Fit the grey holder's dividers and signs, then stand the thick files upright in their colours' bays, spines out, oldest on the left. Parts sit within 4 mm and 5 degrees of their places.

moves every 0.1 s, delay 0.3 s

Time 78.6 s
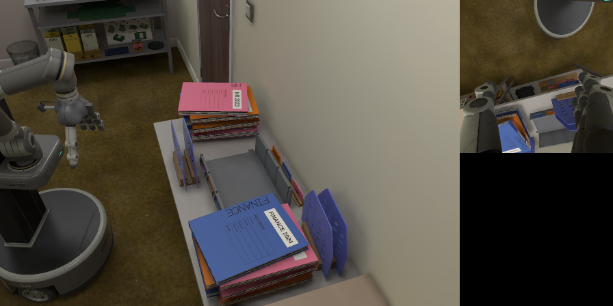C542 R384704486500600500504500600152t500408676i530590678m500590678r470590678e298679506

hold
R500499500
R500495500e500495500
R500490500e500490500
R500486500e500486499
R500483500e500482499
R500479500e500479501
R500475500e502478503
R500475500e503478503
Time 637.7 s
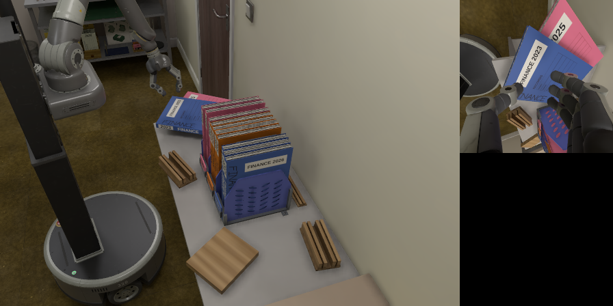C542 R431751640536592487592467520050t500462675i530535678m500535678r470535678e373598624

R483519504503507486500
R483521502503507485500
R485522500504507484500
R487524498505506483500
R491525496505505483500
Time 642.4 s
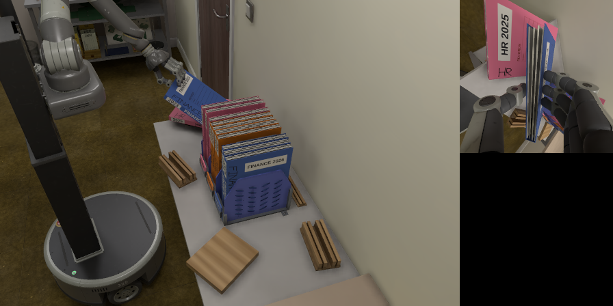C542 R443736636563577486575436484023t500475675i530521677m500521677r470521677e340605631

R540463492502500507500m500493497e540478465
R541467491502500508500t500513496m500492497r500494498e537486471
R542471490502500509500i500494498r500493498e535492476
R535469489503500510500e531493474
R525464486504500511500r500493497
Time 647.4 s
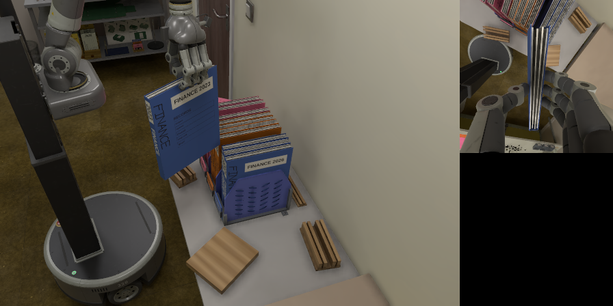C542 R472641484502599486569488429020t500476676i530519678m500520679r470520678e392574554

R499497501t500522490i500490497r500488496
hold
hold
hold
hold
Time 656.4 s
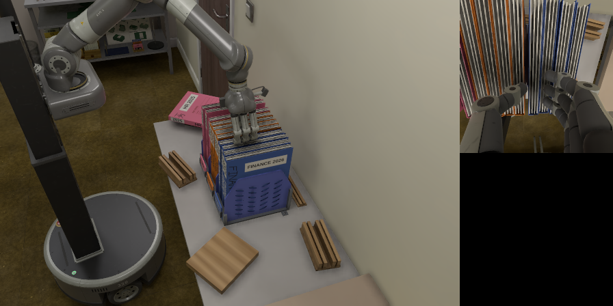C542 R513709506509599492528489405033t500469676i530525679m500525679r470525678e431604564

hold
Ri500499500
R501500500i500499500
hold
hold
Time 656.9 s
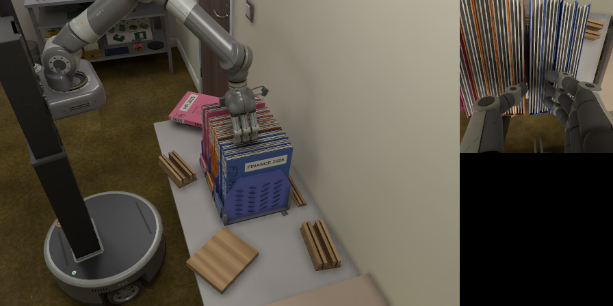C542 R513709507509599492528489405031t500471676i530527678m500526678r470526678e431604564

hold
hold
hold
hold
hold
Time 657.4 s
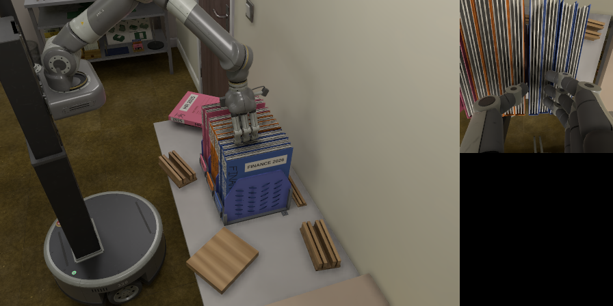C542 R514709507509599492528489405031t500472676i530526678m500526678r470526678e431604564

hold
hold
hold
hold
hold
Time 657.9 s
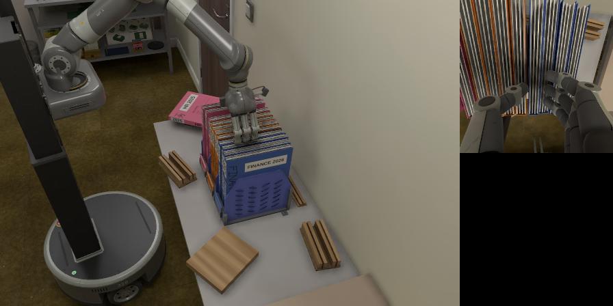C542 R514709507509599492528489405031t500472676i530526678m500526678r470526678e431604564

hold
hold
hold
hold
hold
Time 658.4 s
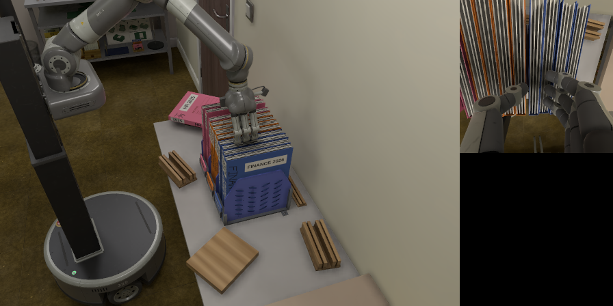C542 R514709507509599492528489405031t500472676i530526678m500526678r470526678e431604564

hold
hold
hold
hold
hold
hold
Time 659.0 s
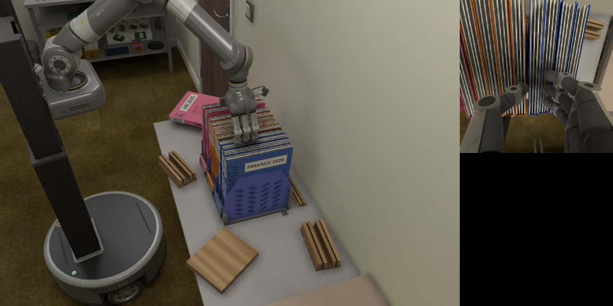C542 R514709507509599492528489405031t500472676i530526678m500526678r470526678e431604564

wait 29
R499498502t500499500i500501500m500501500r500501500
R497489508499498500500t500498500i500502500m500502500r500502500
R493480516497497500500t500497500i500503500m500503500
R486479531496495501500r500502500
R480485544495494502500t500498500i500502500m500502500r500502500
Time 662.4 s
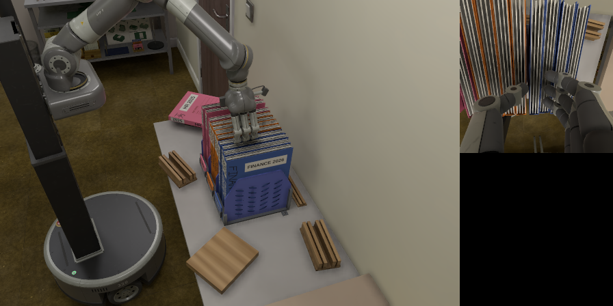C542 R513709507509599492529489405031t500472676i530526678m500526678r470527678e431604564

R478492550494494502500
R477497551494494502500t500499500i500501500m500501500
R477501550495495501500t500499500
R477504550495495501500t500498500i500501500m500501500r500501500e473491533
R477507549495495501500i500501500m500501500e473495533
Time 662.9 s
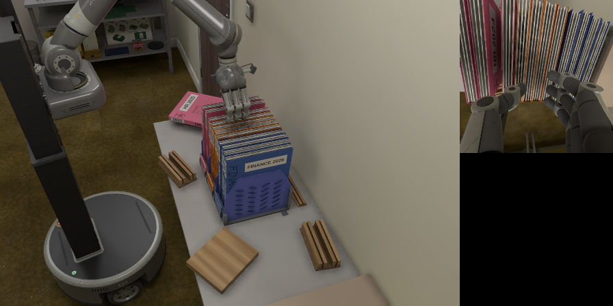C542 R504700528509598484539481410037t500469676i530529678m500529678r470529678e418594577

R477509550495494501500i500501500m500501500r500501500
R477511549494494500500i500501500m500501500r500501500
R477513548494495499500t500499500i500502500m500502500r500502500
R477515549494495499500
R478516548495494499500t500499500
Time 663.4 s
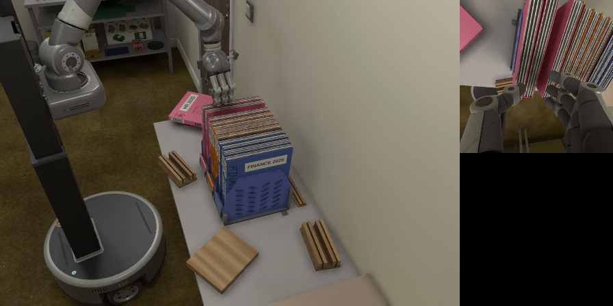C542 R491704555512596475548473417040t500467676i530530678m500531678r470530678e402589595

R478518547495494498500t500499500
R477519546494494498500t500499500i500501500r500501500
R477520546494494497500t500499500
R477522545495494497500t500498500i500501500m500501500r500501500
R476523544495494497500
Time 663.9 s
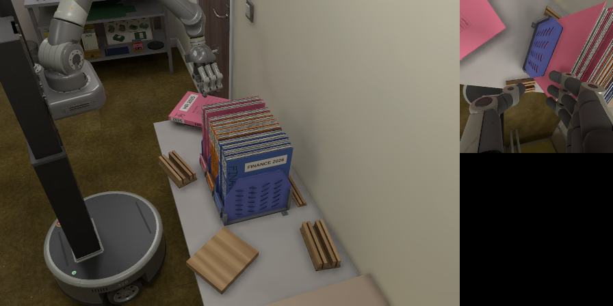C542 R478713582518592466555462426043t500466676i530532678m500532678r470532678e387591611

R476524543494493496500i500501500m500502500r500501500
R475526542495493495500m500501500
R475527541495493495500t500499500i500502500m500502500r500502500
R476528540496493495500m500501500
R476529540496493494500t500499500m500501500
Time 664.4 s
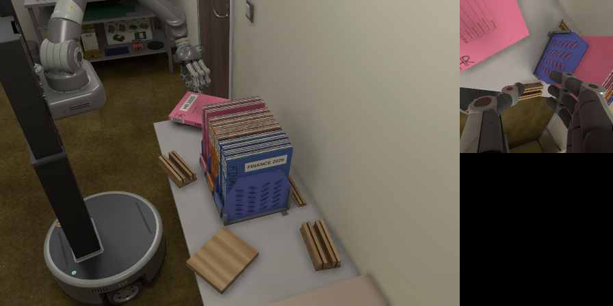C542 R465725607529586459561450438046t500464676i530533678m500534678r470533678e369603629

R475530539496492494500t500499500
R475531539497492494500
R476532537497492494500
R476533537497492495500
R477533537498491494500
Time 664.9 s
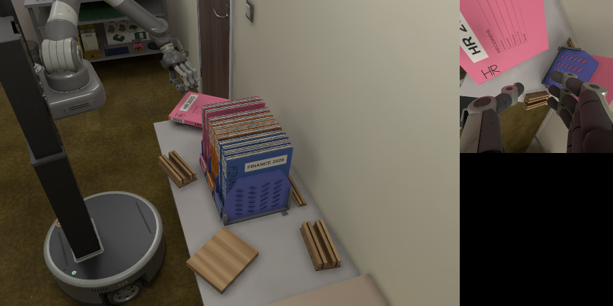C542 R451741629545578457562438452048t500463676i530535678m500535678r470535678e348622642

R478534536498491494500
R478535535498490494500
R479536534498489493500
R482539532498489492500
R487540528499489493500
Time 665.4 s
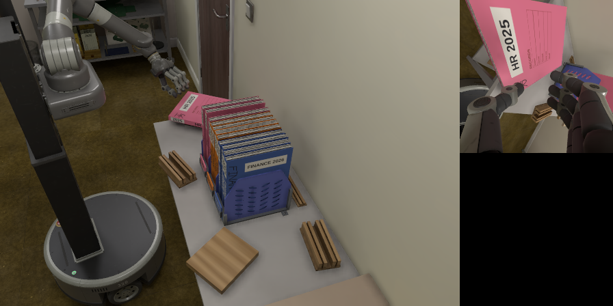C542 R439760650560570461561429465048t500463676i530535678m500535678r470535678e329646647

R498534517499490494500
R506525507500493496500
R506514501500496498500
R503505500
R501500500
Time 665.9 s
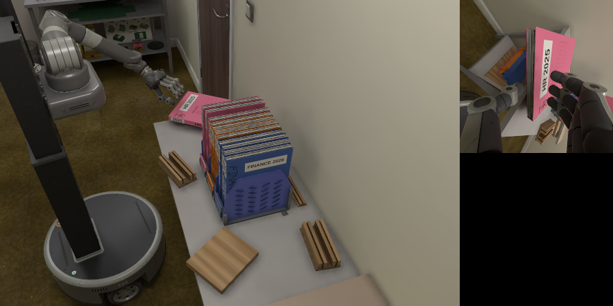C542 R433780664575560471556420480048t500463676i530535678m500535678r470535678e316674644

hold
hold
hold
R506505498
R512510496
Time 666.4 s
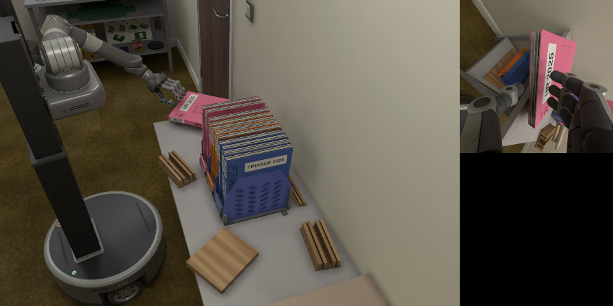C542 R434782664576559473556419481048t500463676i530535678m500535678r470535678e316679643

R515510494
R514506495
R512502496
R511500496
R507500497
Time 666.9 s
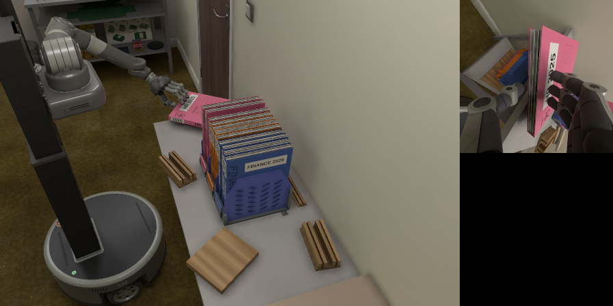C542 R439786662576559473556419481048t500463676i530535678m500535678r470535678e319682644

hold
hold
Rt500504500i500496500m500496500r500495500
Rt500512500i500488500m500488500r500487500
Rt500512500i500488500m500488500r500487500
Rt500499500i500487500m500488500r500488500
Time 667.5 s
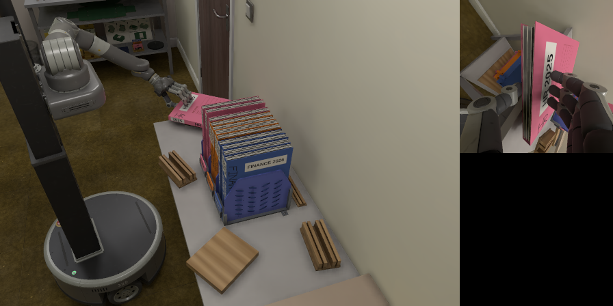C542 R443786661576559473556419481048t500463676i530535678m500535678r470535678e322683645

Rt500505498i500499499m500499499r500498498
Rt500512496i500498498m500498498r500497497
Rt500519494i500497497m500497497r500496497
Rt500516495i500495498m500495498r500494498
Rt500515496i500492498m500493498r500491498
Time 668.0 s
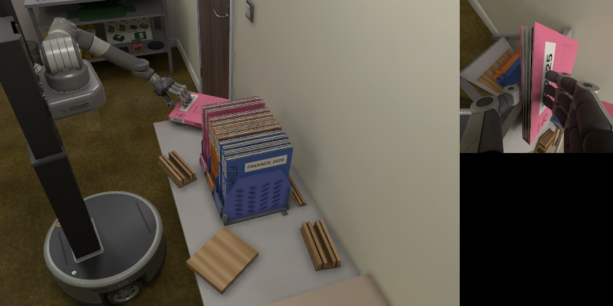C542 R443786661577559473555419481036t500466677i530526679m500525679r470525679e322683645

Rm500492498
hold
R501497500
R502485499501500503500
R503471499502500505500
